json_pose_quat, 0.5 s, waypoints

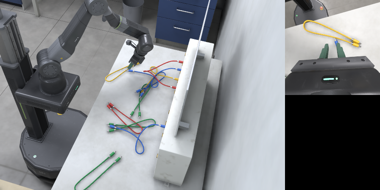R 448 265 872, -38 5 -92, 15 99 -1, 26. Base. Camera 805 -1040 2190, -13 64 -76, 96 27 6
{"arm": {"position": [0.448, 0.265, 0.872], "rotation": [0.194, -0.076, -0.978, -0.012], "gripper": 0.026}, "base": [0.000, 0.000, 0.000]}

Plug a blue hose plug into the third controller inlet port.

{"arm": {"position": [0.450, 0.286, 0.861], "rotation": [0.191, 0.070, -0.979, 0.014]}}
